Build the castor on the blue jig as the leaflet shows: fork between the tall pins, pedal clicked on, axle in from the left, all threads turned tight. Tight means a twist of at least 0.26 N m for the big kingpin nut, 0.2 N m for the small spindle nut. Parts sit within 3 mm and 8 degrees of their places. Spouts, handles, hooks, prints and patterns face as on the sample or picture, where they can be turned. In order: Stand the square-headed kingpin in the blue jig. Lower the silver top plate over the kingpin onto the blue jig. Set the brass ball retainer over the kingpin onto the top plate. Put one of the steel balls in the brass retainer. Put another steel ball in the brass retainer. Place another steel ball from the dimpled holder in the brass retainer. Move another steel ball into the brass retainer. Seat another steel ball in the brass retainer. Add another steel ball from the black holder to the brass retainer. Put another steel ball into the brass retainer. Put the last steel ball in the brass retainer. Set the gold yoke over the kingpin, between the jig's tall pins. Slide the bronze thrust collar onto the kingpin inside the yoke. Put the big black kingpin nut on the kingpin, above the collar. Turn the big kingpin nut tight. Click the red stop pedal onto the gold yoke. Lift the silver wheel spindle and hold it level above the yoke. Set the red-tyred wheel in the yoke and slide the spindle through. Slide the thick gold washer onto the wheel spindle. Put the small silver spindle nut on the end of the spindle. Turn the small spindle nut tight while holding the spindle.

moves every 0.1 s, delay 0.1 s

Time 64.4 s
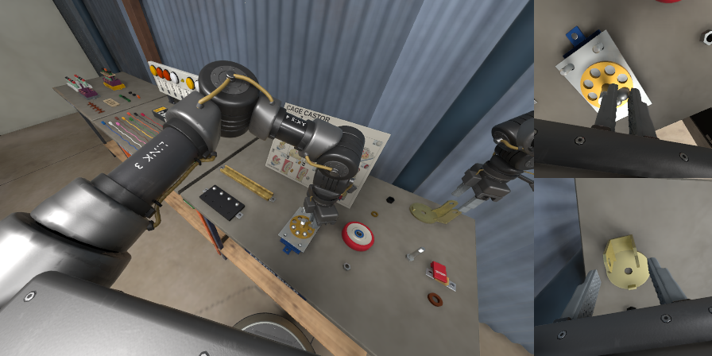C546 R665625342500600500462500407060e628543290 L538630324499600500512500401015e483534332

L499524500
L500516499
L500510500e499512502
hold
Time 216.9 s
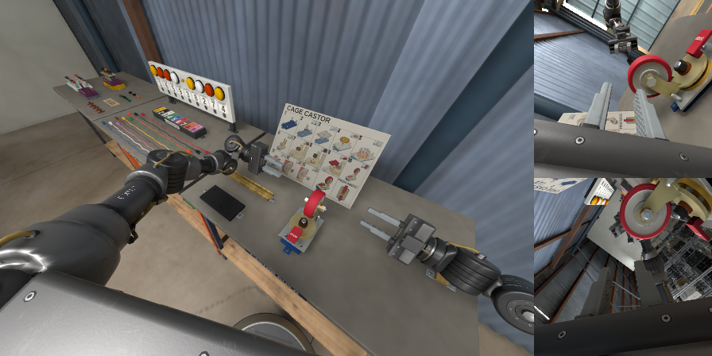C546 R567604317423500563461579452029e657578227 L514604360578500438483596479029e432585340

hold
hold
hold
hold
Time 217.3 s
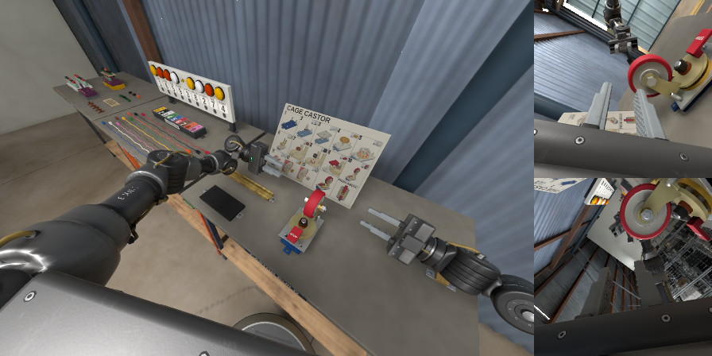C546 R567605317423500563461579452029e657578227 L514604361578500438483596479029e432585339

hold
R500500500
hold
hold
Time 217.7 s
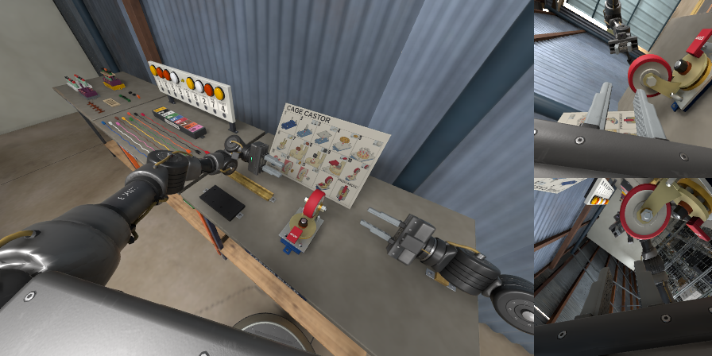C546 R567605317423500563461579452029e657578227 L514604361578500438483596479029e432585339

done
